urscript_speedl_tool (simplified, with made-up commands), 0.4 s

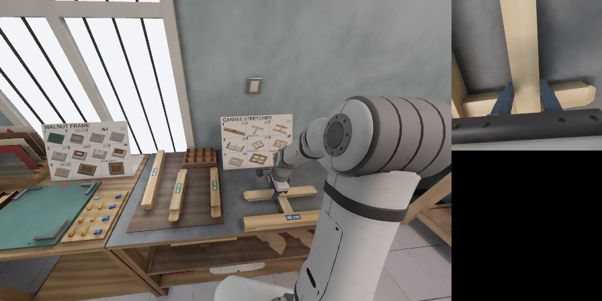R 222 581 450, -1 100 9, -10 -9 99, 39. Base. Camera 618, 0 60 80, 100 0 0

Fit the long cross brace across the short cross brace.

speedl(in_tool([0.000, 0.001, 0.015, 0.21, 0.00, 0.00]), a=5)
rq_move(186)
set_base([0.000, 0.000, 0.000])
